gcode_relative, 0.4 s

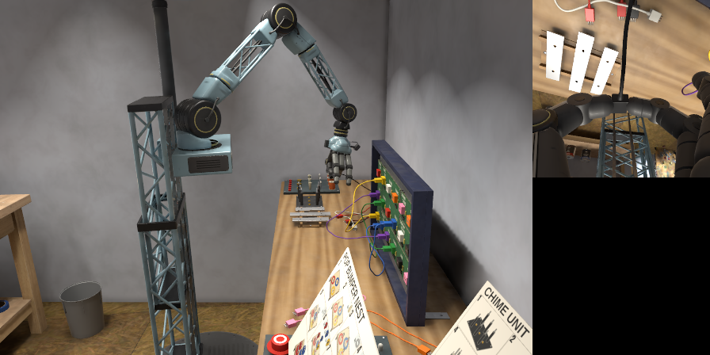R 607 191 228, -20 -8 -98, 17 -98 5, 14, tips 0 -21 157, 30 95 176, 0 16 160, -30 104 173. Base. Camera 186 -1568 753, 7 96 -28, 100 -9 -5

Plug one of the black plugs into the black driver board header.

G91 G1 X-1.8 Y1.5 Z87.9 A-0.2 B1.6 C15.7 S0.1
M100 (ring) 0.0 -4.6 2.4
